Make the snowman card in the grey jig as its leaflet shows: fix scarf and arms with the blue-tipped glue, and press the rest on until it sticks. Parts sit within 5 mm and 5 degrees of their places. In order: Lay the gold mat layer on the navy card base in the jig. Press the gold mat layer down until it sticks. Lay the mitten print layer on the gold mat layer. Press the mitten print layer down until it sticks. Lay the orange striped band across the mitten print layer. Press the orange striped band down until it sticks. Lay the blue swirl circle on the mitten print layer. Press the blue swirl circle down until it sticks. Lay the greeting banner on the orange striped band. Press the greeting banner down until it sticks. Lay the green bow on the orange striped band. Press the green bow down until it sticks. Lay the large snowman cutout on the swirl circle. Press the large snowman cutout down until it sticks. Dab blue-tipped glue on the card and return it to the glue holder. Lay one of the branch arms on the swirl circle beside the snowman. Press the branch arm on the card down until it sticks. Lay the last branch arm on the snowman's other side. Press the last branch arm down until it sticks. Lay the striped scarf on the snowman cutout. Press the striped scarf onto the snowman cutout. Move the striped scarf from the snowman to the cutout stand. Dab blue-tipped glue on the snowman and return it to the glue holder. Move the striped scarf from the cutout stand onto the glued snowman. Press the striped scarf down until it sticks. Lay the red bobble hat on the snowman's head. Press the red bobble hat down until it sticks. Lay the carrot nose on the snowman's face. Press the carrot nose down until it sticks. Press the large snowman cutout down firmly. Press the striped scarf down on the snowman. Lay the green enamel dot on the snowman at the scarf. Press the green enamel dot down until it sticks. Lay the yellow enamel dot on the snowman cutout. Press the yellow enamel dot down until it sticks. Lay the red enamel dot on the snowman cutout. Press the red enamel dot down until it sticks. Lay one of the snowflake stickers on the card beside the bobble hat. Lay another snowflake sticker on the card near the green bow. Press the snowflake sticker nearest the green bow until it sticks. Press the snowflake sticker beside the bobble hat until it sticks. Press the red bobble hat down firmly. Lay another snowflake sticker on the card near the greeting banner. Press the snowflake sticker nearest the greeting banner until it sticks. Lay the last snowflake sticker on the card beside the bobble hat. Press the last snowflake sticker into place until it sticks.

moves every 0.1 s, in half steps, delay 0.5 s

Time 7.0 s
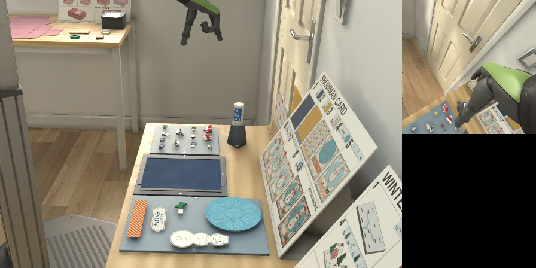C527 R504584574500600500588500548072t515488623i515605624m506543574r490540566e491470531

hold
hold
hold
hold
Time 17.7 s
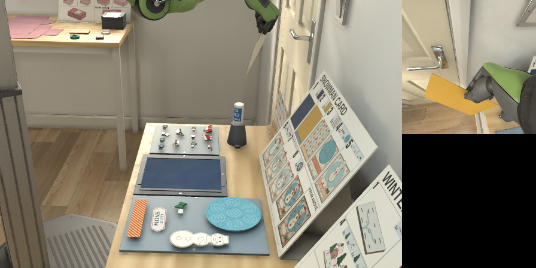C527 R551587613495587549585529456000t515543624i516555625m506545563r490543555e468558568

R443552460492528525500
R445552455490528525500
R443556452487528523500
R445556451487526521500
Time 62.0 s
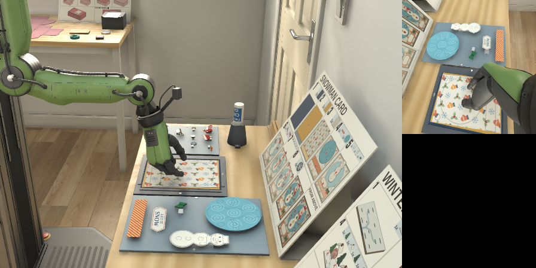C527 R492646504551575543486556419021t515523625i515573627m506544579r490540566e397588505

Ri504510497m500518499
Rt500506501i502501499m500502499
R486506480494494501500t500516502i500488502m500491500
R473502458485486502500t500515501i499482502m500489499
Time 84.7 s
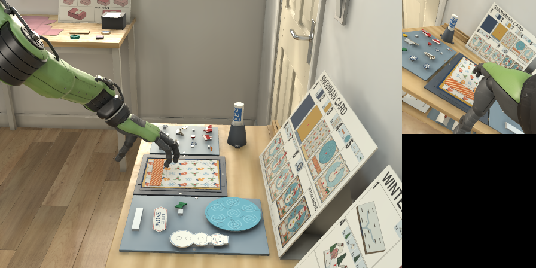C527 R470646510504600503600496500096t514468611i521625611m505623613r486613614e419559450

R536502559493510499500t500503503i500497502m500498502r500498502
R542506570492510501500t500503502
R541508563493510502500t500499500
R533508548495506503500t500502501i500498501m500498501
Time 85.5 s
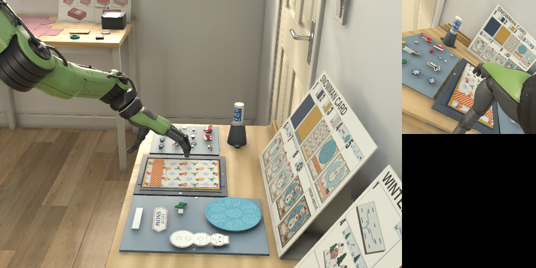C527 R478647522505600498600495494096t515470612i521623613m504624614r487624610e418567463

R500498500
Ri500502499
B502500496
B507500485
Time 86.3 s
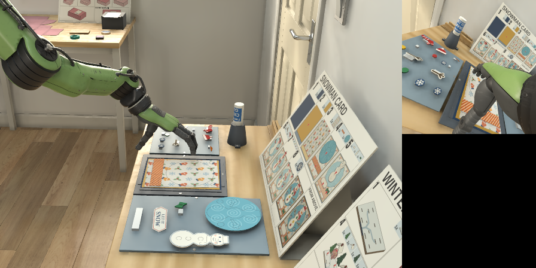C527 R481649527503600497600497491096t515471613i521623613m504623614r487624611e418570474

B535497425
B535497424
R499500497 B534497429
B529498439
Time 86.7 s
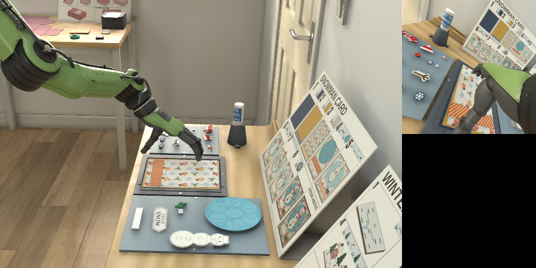C527 R487648518503600496598496482096t515470613i521622613m504623614r487624611e418570472

R500500500 B524498451
B517499466
R499498502 B509499483
B507499491
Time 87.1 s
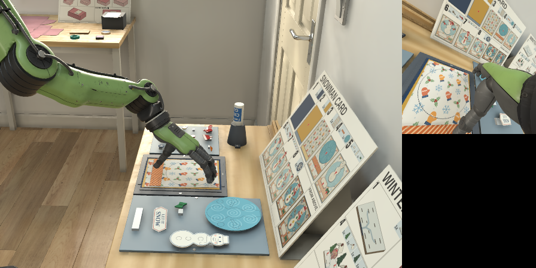C527 R495649495502600496592496461096t515470613i521622613m504623614r487624611e419570464

R499496502 B516499487
B531499475
R503502503 B545498464
R505504503 B555497455
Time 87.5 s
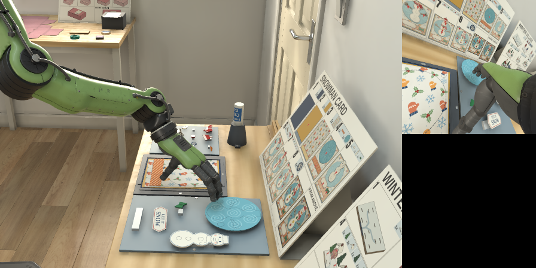C527 R499649481501600496586497450096t515470613i521622613m504623614r487624611e418570460

B561497449
B563497448
B561497450
B554497455
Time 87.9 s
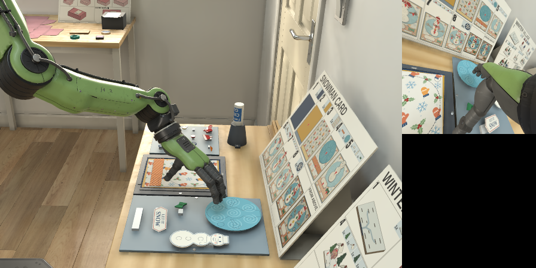C527 R502648478502600496584496445096t515470613i521622613m504623614r487624611e421570461

B543498464
B530499476
B515499489
R496496500
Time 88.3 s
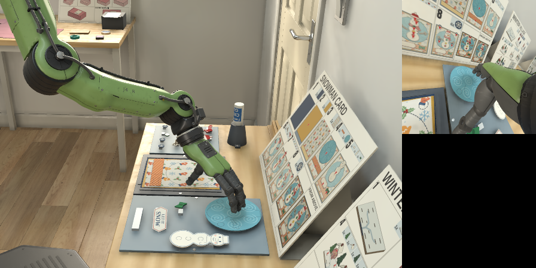C527 R514648472501600495575496434096t515470613i521622613m504623614r487624611e430570466

hold
hold
hold
hold
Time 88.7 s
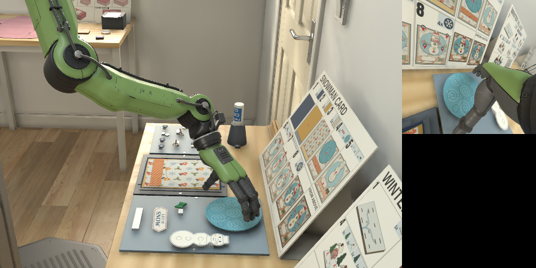C527 R521649467500600495568497427096t515470613i521622613m504623614r487624611e437570469

hold
hold
hold
hold
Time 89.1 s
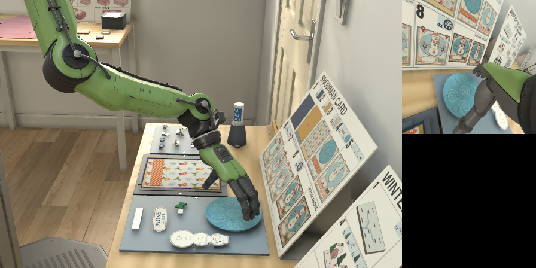C527 R521648467500600495568497427096t515470613i521622613m504623614r487624611e438570470

hold
hold
hold
hold
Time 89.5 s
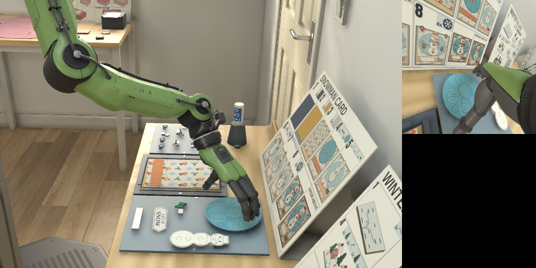C527 R521649467500600495568497427096t515470613i521622613m504623614r487624611e438570469

R510510494
R518522488502498500500
R516526490
R506524494504496498500
R500518498
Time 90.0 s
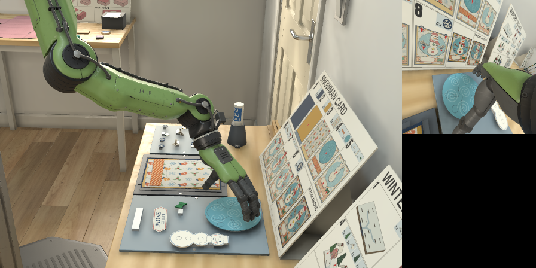C527 R521649466500600495568497427096t515470613i521622613m504623614r487624611e438570469

R498514498502498498500
hold
hold
hold
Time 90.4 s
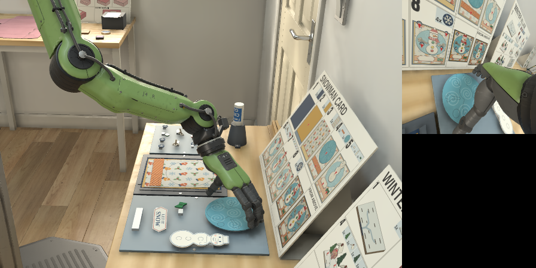C527 R523652465500600497569498427096t515470613i521622613m504623614r487624611e441571472

R500500500500500500500
Rt500504502i500497502m500496503r500495504
Rt500505503i500496503m500495504r500494504
Rt500504502i500496503r500494504
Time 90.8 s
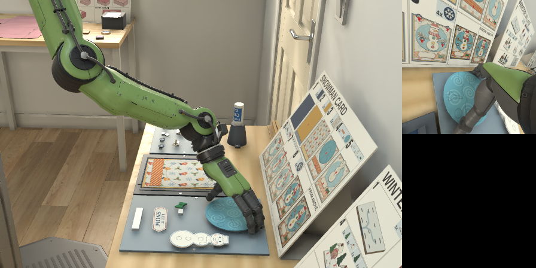C527 R523655464501600499570498428096t515470613i521622613m504623614r487624611e441572474

Rt500506504i500497503m500495504r500494503
Rt500502501i500496503m500495503
Rt500502501i500495503
Ri500498501m500498500r500497502
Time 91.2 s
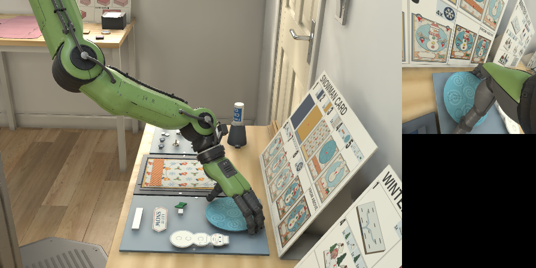C527 R524655464501600499570498428096t515472614i521621614m504621616r487622613e441572474

Rt500508503i500496501m500497500r500498502
Rt500513505i500494502m500495500
R500498502i500493502m500495501
R500492502498502500500t500513505i499490504m500492503r500497502
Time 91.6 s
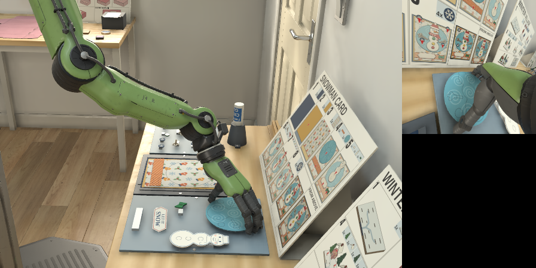C527 R524655464501600498570498428096t515476616i521617617m504618619r487615616e441571473

R500486502r500496501
R500482500496502502500r500496501
R500474500494504502500m500494502
R500468502494504502500t498514504i500492503r501499500
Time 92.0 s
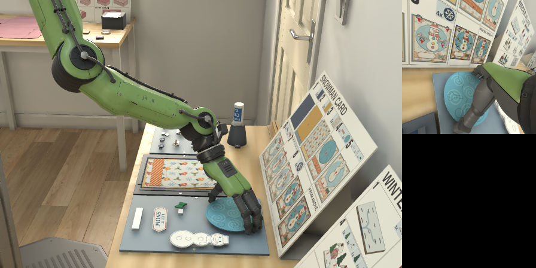C527 R524655464501600498570498428096t515478617i521617617m504617619r487614618e441571473

R500478502
hold
R500500500
hold
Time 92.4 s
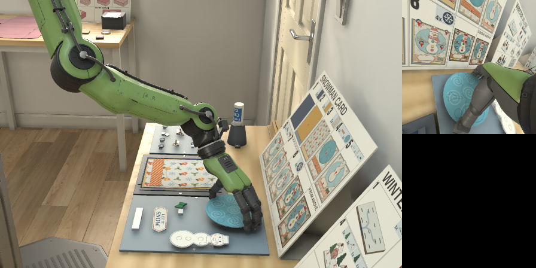C527 R523652464500600496569497427096t516478617i521615618m504616620r487611619e441571472

R500500500500502500500
R494498500500510500500
R488496500502518500500t498511504i499491504m501493502r500497501
R480494500502526500500
R476496498502532498500
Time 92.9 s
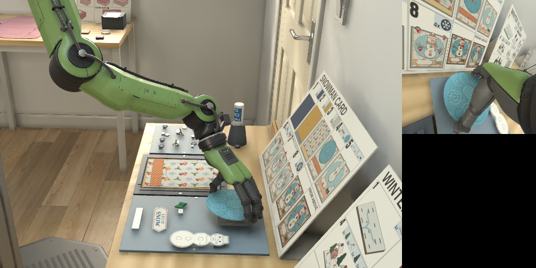C527 R524649465500600494568496427096t516479618i521616618m503617620r488613618e440570471

R474496498502534498500
R476496498502534498500t499511504i499493503m501495501
R476496500500534496500t499510503i499494502
R474498500500534496500
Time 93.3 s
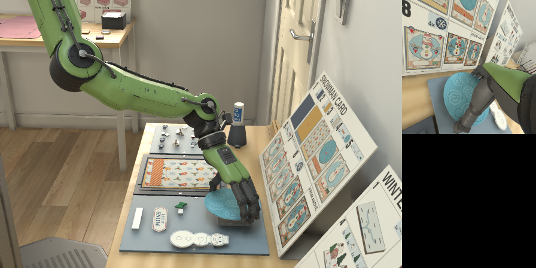C527 R522648465499600495561497421096t515479618i521616618m504616620r487612618e441570471

R472500498500534496500t500509503
R474502498500534496500
R478502500500530496500t499509503i499493503
R484500500498522498500t499510503m500494501
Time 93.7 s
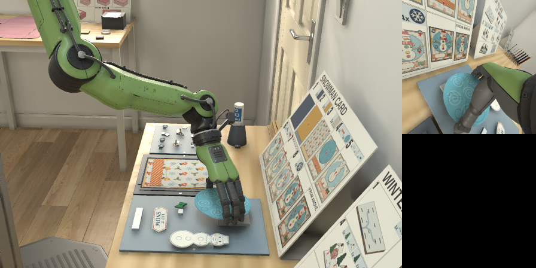C527 R517647464500600497540497408096t515478618i521615619m504616620r487612618e440571472

R490500500498512500500i499492503
Rr501497501
hold
R500500500500500500500
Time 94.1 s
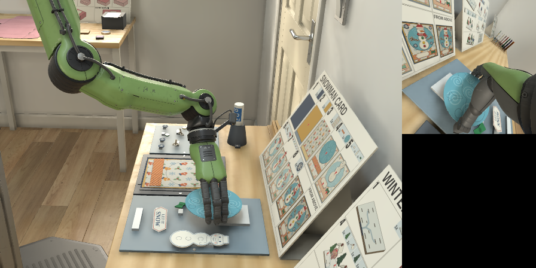C527 R512647464503600496517496402096t515478618i521616618m504617620r487612618e439572473

Rt498511504 B500500501
B500500508
B500500523
R500498502t498512504 B500500540
R502498504 B500500554
B500500565
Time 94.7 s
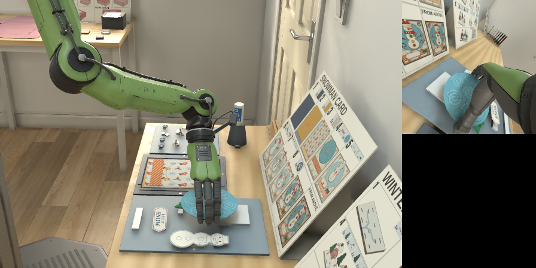C527 R510648464503600495509495401096t516479618i521616618m504617620r487612618e439572474

B500500572
B500500574
B500500572
B501500566
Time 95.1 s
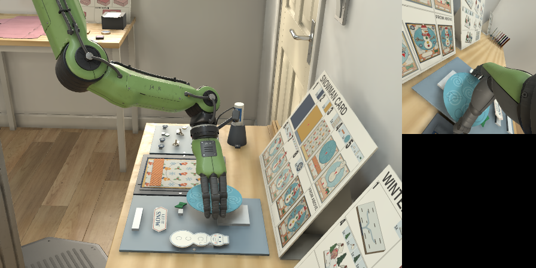C527 R514648472503600496515495401096t515478618i521616618m504616620r488612618e443572478

Rt500512504r500496502 B501500556
B501500542
B501500526
R499500497r501495502 B500500511
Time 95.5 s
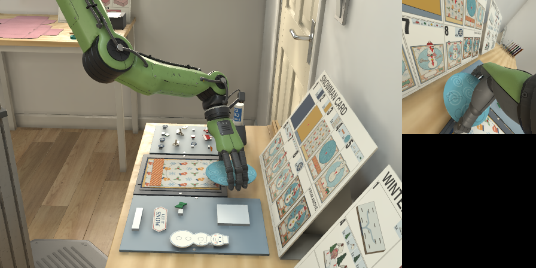C527 R525648501504600496534495406096t515478618i521616618m504616620r488612618e454572493

B493500506
R499500497 B481500510
B468500514
B456500517
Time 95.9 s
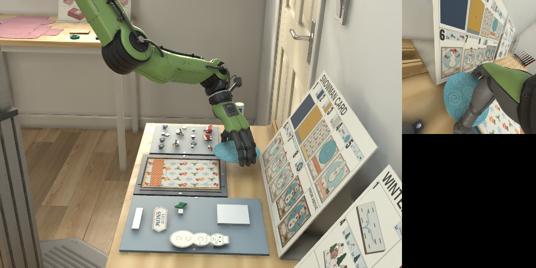C527 R530647527504600497549495413096t515478618i521616618m504616620r487612619e461572507

B446499523
R498498499t497512504i500493503r501494502 B439499529
B434499532
B432499534
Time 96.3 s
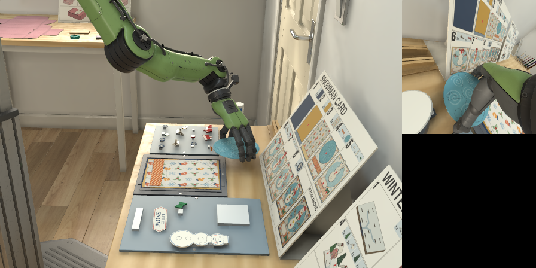C527 R529648531504600497553495415096t516478618i521616618m504616620r487611619e461572508

B432499537
B435499535
Rt499511503 B440499533
B449499530
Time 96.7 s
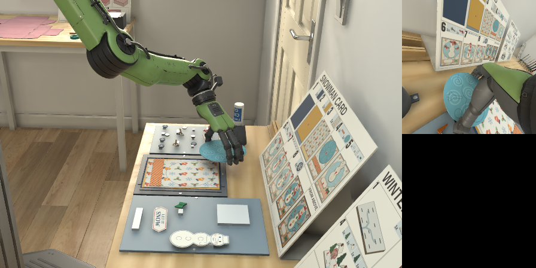C527 R518647525505600498559495419096t516478618i521616618m504616620r487611619e453572497

B459500524
B470500517
R502502501 B483500510
Rt497509503i499494502
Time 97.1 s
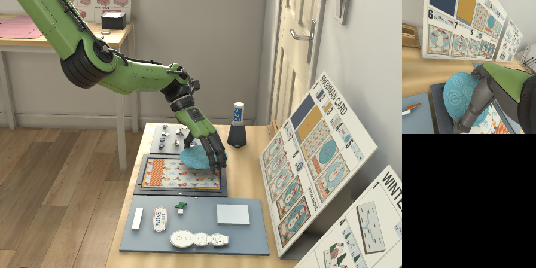C527 R506647515505600498567495426096t515478618i521615618m504616620r487611620e443572481

hold
hold
hold
Rt497511504i499493503
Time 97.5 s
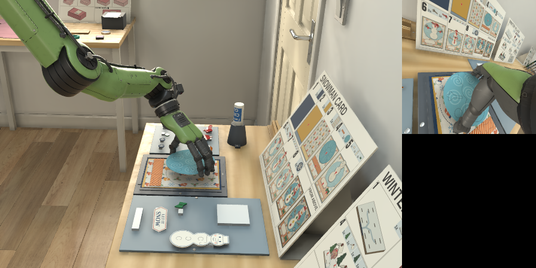C527 R498647509505600499572495430096t516479618i521616618m504616620r487611619e438572471

hold
hold
hold
Rt499512504
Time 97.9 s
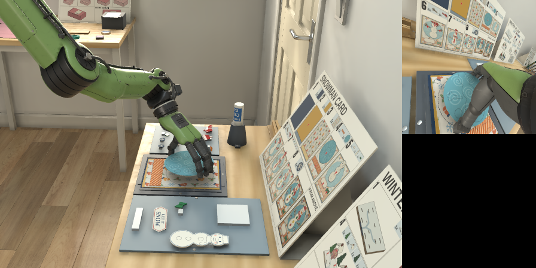C527 R498648509505600498572495431096t515478618i521616618m504616620r487611619e438572470

hold
hold
hold
R505510504500502503500
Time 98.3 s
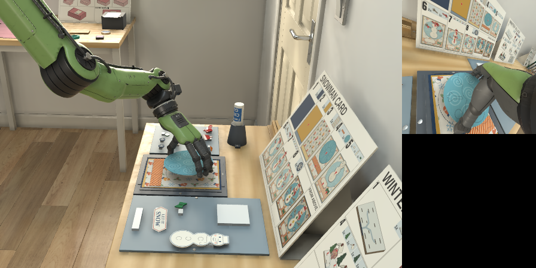C527 R497647509505600498572495431096t514477617i521615619m504616620r487611620e438572470

R505522507500504506500t500511504i499495502
R505526507500504506500
R500524503502502504500
R500518500
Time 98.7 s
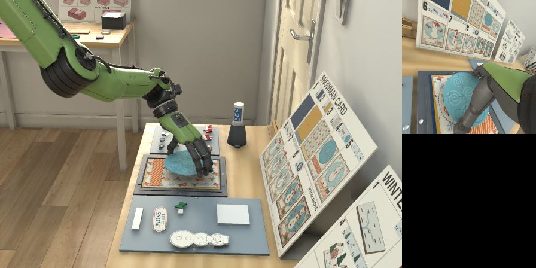C527 R497647509505600498572495431096t514478617i521615619m504616620r487611620e438572470

R500514497500500503500
R500508500
hold
hold
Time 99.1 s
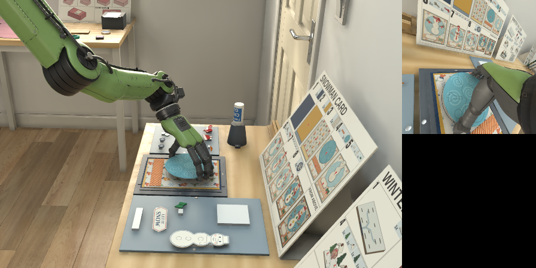C527 R498651510502600498571497430096t515477617i521615618m504616620r487611620e437573474

Rt500510504i500496502m500496502r501496501
Rt499503501i500499500m500499500r500499500
Rt499499499i500501499m500501499r500501500
Rt501498498i500502498m500502498r500502499
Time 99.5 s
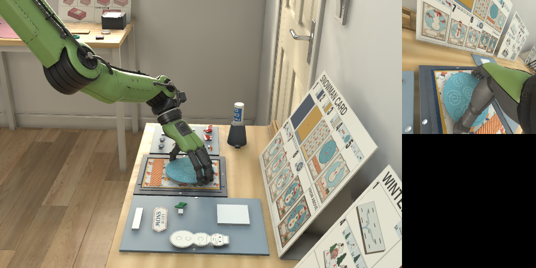C527 R498654510501600499571499429096t516477617i521615618m504616620r487611620e437574476

Rt500496498i500503498m500503498r500503498
Rt499496498i500504498m500504498r500504497
Rt499497498i500503498m500503498r500503498
Rr500505496
R500498500t500500499r500506495
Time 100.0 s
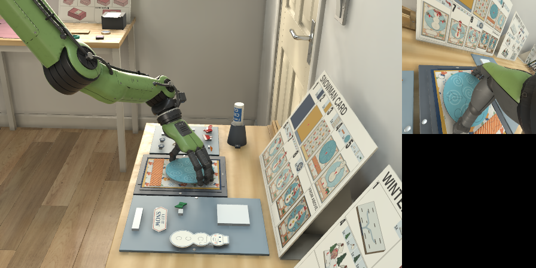C527 R498654510501600499571499430096t516477617i521616618m504617619r487612619e437574476

R499492502501500498500
R497486503500500497500
R487486512500500500500
R478492523502500501500
